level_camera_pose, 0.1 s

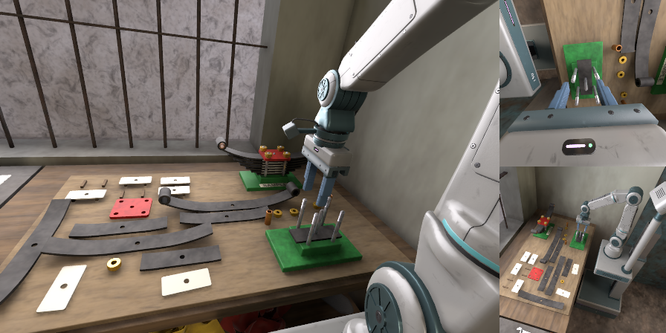R 178 273 459, 0 100 0, -27 0 96, 52. Base. Camera 462, 5 44 90, 99 -11 0
R545568365500600500473500596052 B500500500

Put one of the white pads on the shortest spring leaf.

R532572359500600500472500596055
